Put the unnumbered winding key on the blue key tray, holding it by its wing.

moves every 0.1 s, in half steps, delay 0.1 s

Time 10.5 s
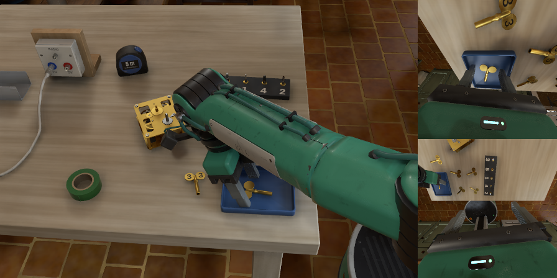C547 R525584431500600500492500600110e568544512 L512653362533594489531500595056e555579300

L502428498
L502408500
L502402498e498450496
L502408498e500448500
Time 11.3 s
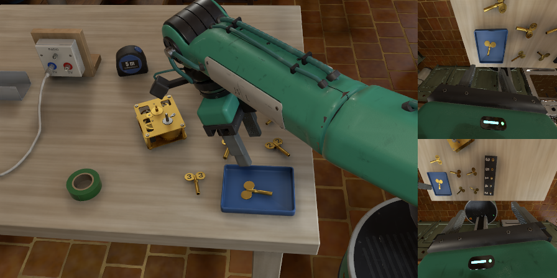C547 R525584431500600500492500600110e568544512 L512624362532594490531500595056e555564298

hold
hold
hold
hold
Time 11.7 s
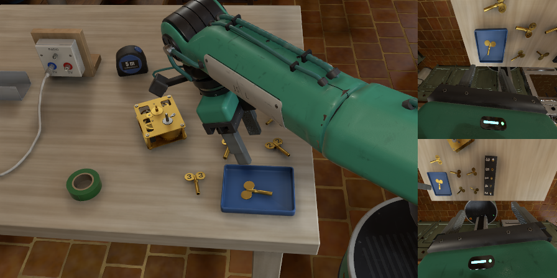C547 R525584431500600500492500600110e568544512 L512624362533594489531500595056e555564298

hold
hold
hold
hold
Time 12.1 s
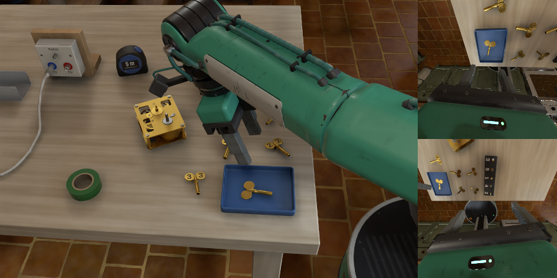C547 R525584431500600500492500600110e568544512 L512624362533594489531500595056e555564298

done
